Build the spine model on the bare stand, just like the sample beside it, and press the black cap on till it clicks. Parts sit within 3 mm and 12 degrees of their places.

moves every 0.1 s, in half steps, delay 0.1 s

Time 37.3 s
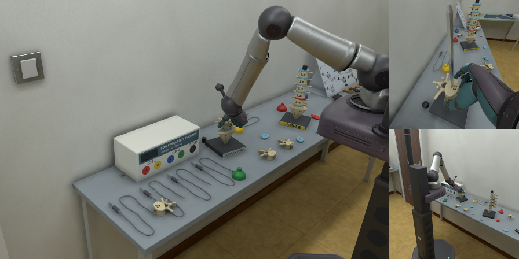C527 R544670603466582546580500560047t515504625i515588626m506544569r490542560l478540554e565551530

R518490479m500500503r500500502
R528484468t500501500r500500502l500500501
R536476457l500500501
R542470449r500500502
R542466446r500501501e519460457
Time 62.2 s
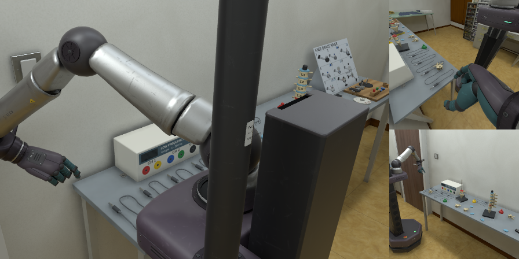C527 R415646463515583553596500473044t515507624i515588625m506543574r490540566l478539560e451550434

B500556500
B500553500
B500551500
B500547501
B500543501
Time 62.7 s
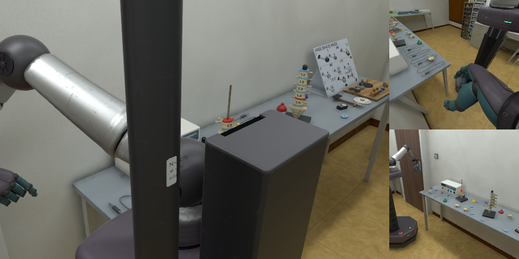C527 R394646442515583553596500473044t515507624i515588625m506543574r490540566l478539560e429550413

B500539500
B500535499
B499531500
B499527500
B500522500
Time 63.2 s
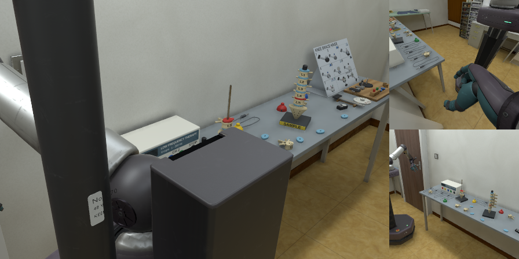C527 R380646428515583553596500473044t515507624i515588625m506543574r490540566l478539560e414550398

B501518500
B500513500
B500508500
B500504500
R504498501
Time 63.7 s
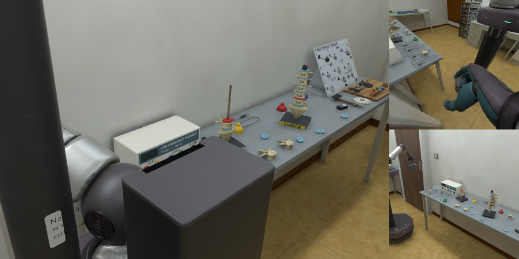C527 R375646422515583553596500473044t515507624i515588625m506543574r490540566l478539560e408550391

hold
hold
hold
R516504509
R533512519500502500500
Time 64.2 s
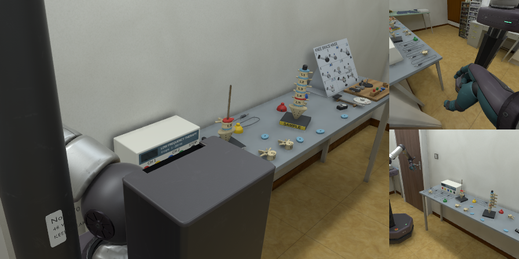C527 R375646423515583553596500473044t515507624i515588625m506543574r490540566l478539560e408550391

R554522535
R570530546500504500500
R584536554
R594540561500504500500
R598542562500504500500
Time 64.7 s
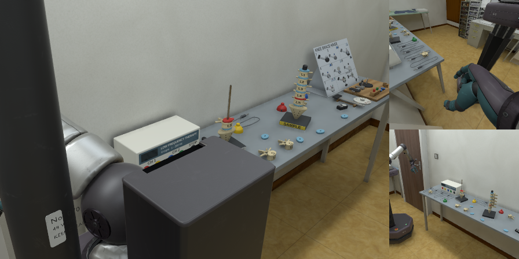C527 R386651430516583553596500471044t515507624i515588625m506543574r490540566l478539560e412548397

R600542563500506500500
R600540563499508502500e528502543
R600538566499512502500e528506543
R602536567500514500500
R602534567500516500500
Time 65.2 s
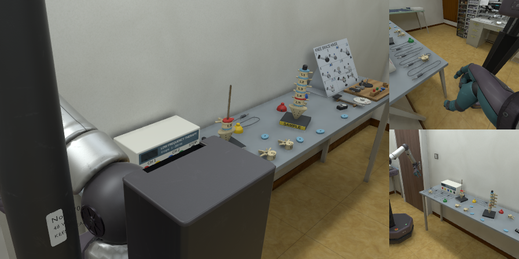C527 R411662446519584552594500465044t515507624i515588625m506543574r490540566l478539560e418548407

R603530566500518500500
R602526567500522500500
R602524567500526500500
R602522570500530500500
R602518570499534502500
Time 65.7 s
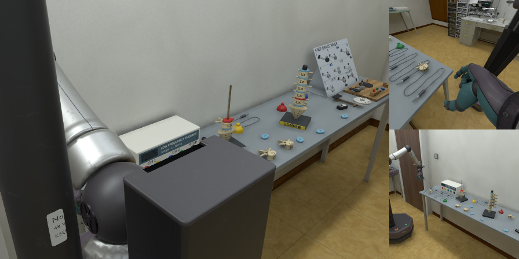C527 R434669462528583548587500450044t515507624i515588625m506543574r490540566l478539560e427551419

R602516570499536502500
R604516568500538500500e557538551
R604518568500540500500e556546549
R601524569500540500500
R598534566500538500500e574574554
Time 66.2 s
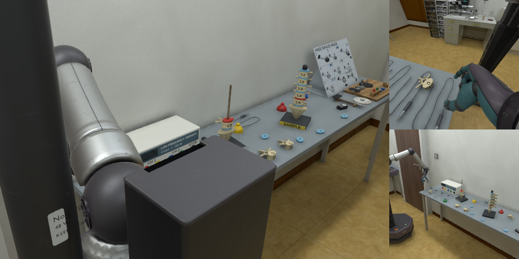C527 R457673477540584537568500427044t515507624i515588625m506543574r490540566l478539560e440559431

R583546556500530500500e573582549
R567552544500522500500
R544552527502514501500
R525544513
R509528504
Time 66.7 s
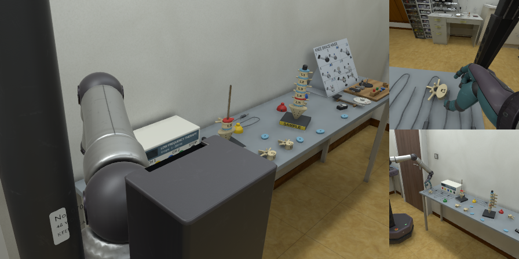C527 R473683488546584528553500415044t515507624i515588625m506543574r490540566l478539560e454576441

hold
hold
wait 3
R500498497
R498498496
hold
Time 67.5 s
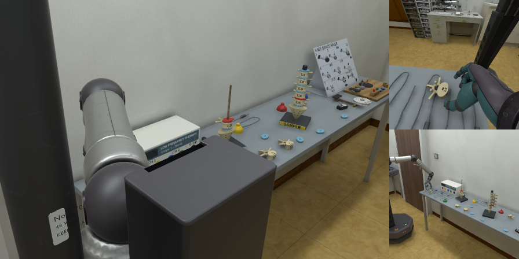C527 R474686488546584529552500415044t515507624i515588625m506543574r490540566l478539560e455580441

hold
hold
R507508500
R514518505
R521530508500498500500
R525536513
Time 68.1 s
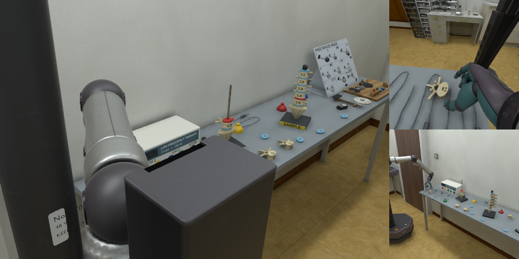C527 R474688488546584528552500415044t515507624i515588625m506543574r490540566l478539560e455581441

R526538512
R523532512
R519524509
R512516507
R508508503
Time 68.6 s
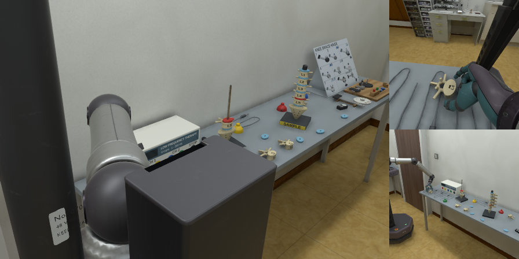C527 R479695491546584529553500415044t515507624i515588625m506543574r490540566l478539560e458590442

hold
hold
Rt500507500i500494500
Rt500513500i500488500
Ri500488500
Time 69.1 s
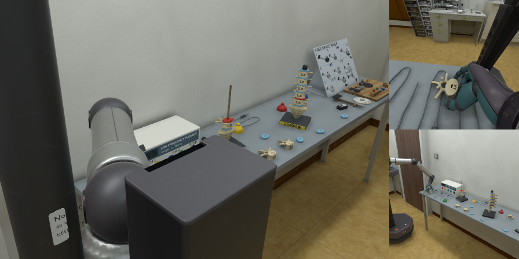C527 R480697492546584529553500415042t515508624i515587625m506543574r490540566l478539560e459592442

Rt500510500i500488500
Rt500499500i500498500
Rt501504500i501494499m500500498r500500499l501500499
Rt501509499i501490498m500500497r500500497l501500497
Rt501512498i501489498m500500497
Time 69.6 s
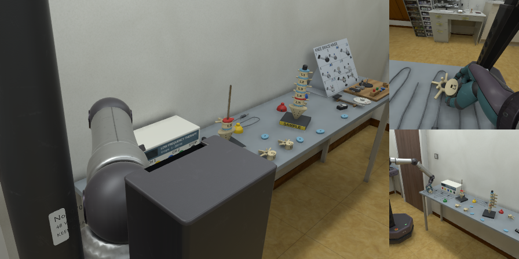C527 R480697492546584529553500415030t515515624i515577625m506543573r490540565l479539559e459591442

Rt501515498i501487498m500500497r500500497
Rm500500497r500500497l501501497
Rm500500497
Rt500514498m500500497r500500497
Rm500500497r500501497l500500498
hold
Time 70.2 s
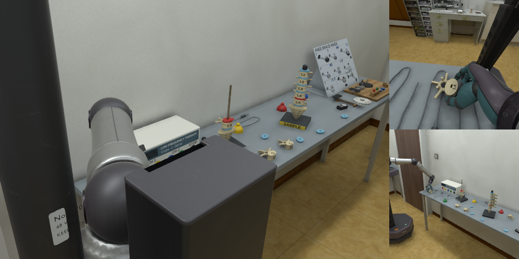C527 R480697492546584529553500415028t515517624i515576625m506543568r490540561l479540555e459591442

R501496498m500500497r500501497l500500498
R501490498
R500482497
R496470495500498500500m500501498r500501499l500501499
R490458490498496499500
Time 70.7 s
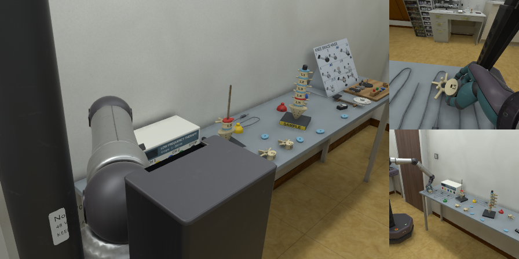C527 R480695492546584529553500415028t514517624i515576625m506543564r490541557l479540552e459590442

R478442479500490500500
R464432464500484500500e467408488
R446426448500478500500
R434426437501474498500
R426428431501472498500
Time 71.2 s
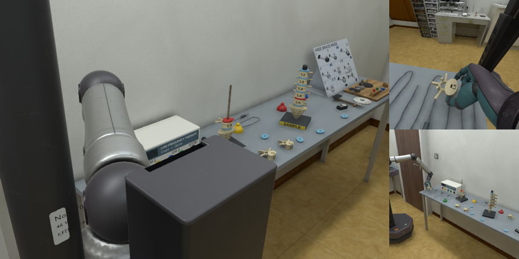C527 R476685488544584532559500419029t514517624i515576625m506544563r490542556l478541551e454573440

R424432427501470498500
R421438425498470499500
R419442424498468499500
R421444425500468500500
R421444425500468500500e454434437
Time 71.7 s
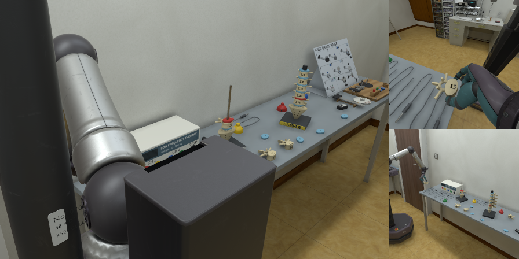C527 R456668471535584543578500437029t514517624i515576625m506544563r490542556l478541551e443552430

R421444425500468500500
R420444427501468498500
R420444427501468498500
R423444426500468500500
R428448432500470500500
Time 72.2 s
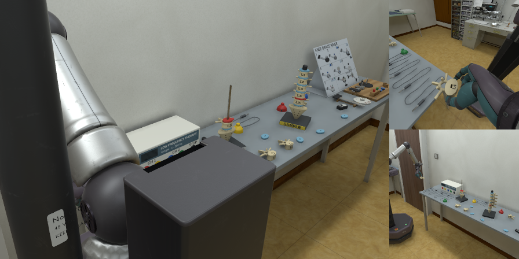C527 R439657456524583550590500457029t514517624i515576625m506544563r490542556l478541551e434538415

R438454440500474500500
R451466455500480500500
R466474468500484500500
R483486483
hold
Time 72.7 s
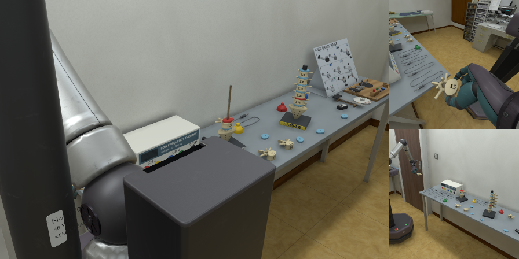C527 R423646442513583554597500478029t514517624i515576625m506544563r490542556l478541551e431530405

hold
hold
R503498500502500501500
hold
B500499500
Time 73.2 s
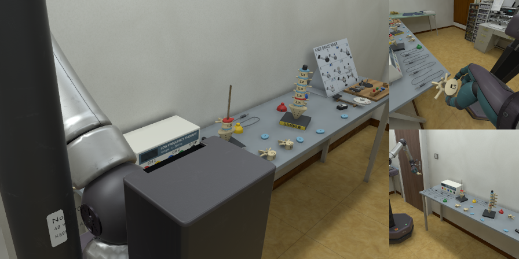C527 R422646442512583555598500479029t514517624i515576625m506544563r490542556l478541551e431529404

B500496500
B500492500
B500487500
B500482500
B500478500
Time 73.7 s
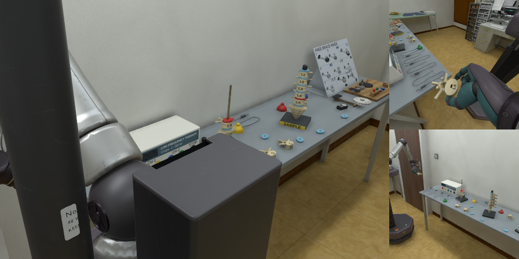C527 R425645444512583555598500479029t514517624i515576625m506544563r490542556l478541551e433529406

B500474500
B500470500
B500466500
B500463500
B499459500
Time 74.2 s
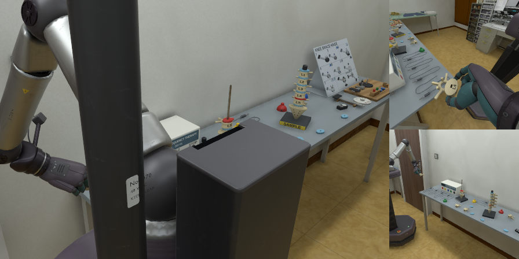C527 R436645456512583555598500479029t514517624i515576625m506544563r490542556l478541551e444529417

B499455500
B500452500
B500449500
B500445500
B500442499
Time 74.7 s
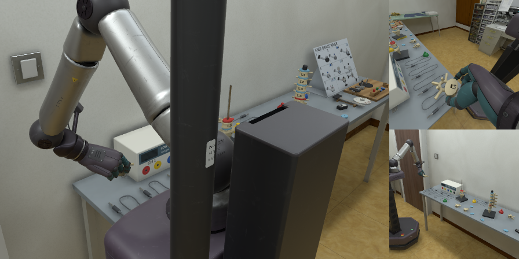C527 R455646474512583555598500479029t514517624i515576625m506544563r490542556l478541551e462529434

B499440499
B499437500
B499435500
B500433500
B500431500
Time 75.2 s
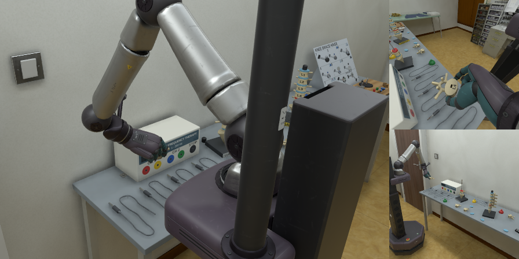C527 R480645498512583555598500479029t514517624i515576625m506544563r490542556l478541551e486529458

B500429500
B499428500
B499427500
B500426500
B500426500
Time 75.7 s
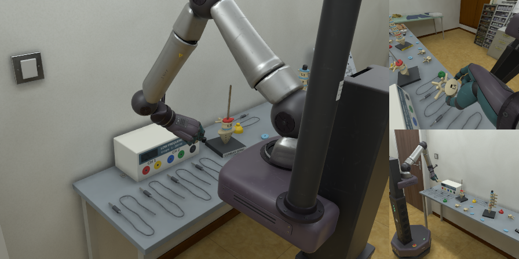C527 R508645526512583555598500479029t514517624i515576625m506544563r490542556l478541551e514529485

B500426500
B500425500
Rt502514498m500501500r499501499l500501499 B500425500
B499426500
B499427499
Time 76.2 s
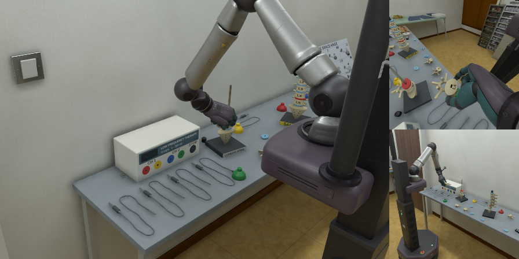C527 R534646552512583555598500479029t514517624i515576625m506545563r490542556l478541551e543529514

B499428499
B500429500
B500430500
B500432500
B499434500
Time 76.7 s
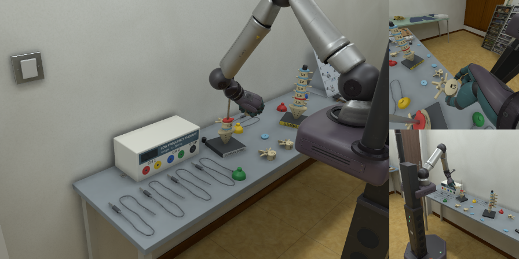C527 R565646582512583555598500479029t515517624i515576625m506545563r489543556l478542551e571529542

B499436500
B500438500
B500441500
B500444500
B500447500
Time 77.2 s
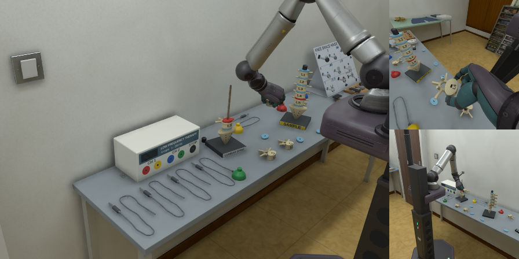C527 R590646606512583555598500479029t515517624i515576625m506545563r489543556l478542551e596529566

B500450500
B499454500
B499457500
B500461500
B500464500
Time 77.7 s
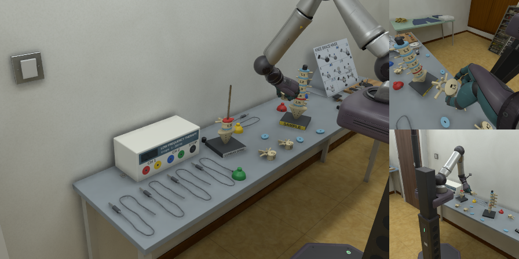C527 R609645624512583555598500479029t515517624i515576625m506545563r489543556l478542551e616529585

B500468500
B500473500
B500477500
B499481500
B499485500
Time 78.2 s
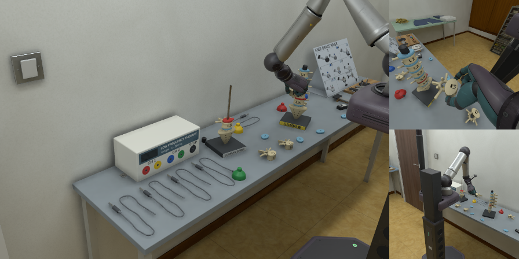C527 R619646635512583555598500479029t515517624i515576625m506545563r489543556l478542551e627529597

B500490500
B501494500
hold
hold
hold
